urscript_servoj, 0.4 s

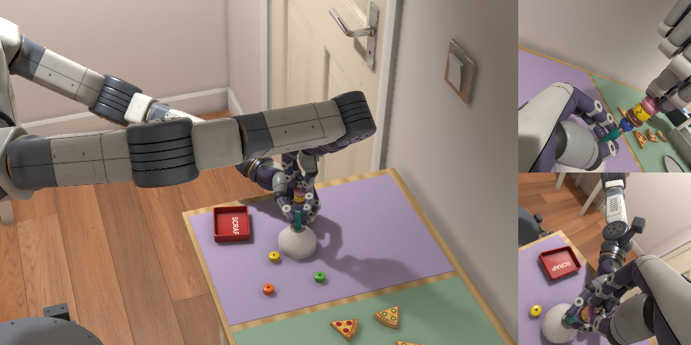R joints -66 144 49 58 157 -86 -101, 601 -268 966, 0 -1 -100, -31 95 0, 8, tips 15 32 124, 25 55 126, 6 55 125, -10 42 56, -22 42 51. L joints 51 -2 -62 64 80 -17 45, 603 -262 876, -20 -96 -21, -98 20 0, 6, tips 15 -35 125, 24 -56 126, 6 -57 125, -10 -43 56, -22 -42 51. Torso joints 601. Camera 179 -1392 1973, 23 74 -63, 95 -30 -1
servoj([-1.1494, 2.5142, 0.8628, 1.0095, 2.7413, -1.4988, -1.7570]) # right
rq_move(234) # right
set_thumb([0.015, 0.032, 0.124]) # right
set_index([0.025, 0.055, 0.126]) # right
set_middle([0.006, 0.055, 0.125]) # right
set_ring([-0.010, 0.042, 0.056]) # right
set_little([-0.022, 0.042, 0.051]) # right
servoj([0.8865, -0.0264, -1.0796, 1.1221, 1.3917, -0.2910, 0.7836]) # left
rq_move(238) # left
set_thumb([0.015, -0.035, 0.125]) # left
set_index([0.024, -0.056, 0.126]) # left
set_middle([0.006, -0.057, 0.125]) # left
set_ring([-0.010, -0.043, 0.056]) # left
set_little([-0.022, -0.042, 0.051]) # left
set_torso([0.601])

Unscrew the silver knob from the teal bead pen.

servoj([-0.8556, 2.3207, 0.6393, 1.5199, 2.5563, -0.7660, -0.8330]) # right
rq_move(193) # right
set_thumb([0.015, 0.028, 0.124]) # right
set_index([0.024, 0.065, 0.125]) # right
set_middle([0.006, 0.065, 0.125]) # right
set_ring([-0.010, 0.041, 0.060]) # right
set_little([-0.021, 0.040, 0.057]) # right
servoj([0.8869, -0.0256, -1.0797, 1.1228, 1.3932, -0.2908, 0.7824]) # left
rq_move(255) # left
set_thumb([0.016, -0.053, 0.119]) # left
set_index([0.022, -0.045, 0.121]) # left
set_middle([0.005, -0.049, 0.122]) # left
set_ring([-0.011, -0.043, 0.056]) # left
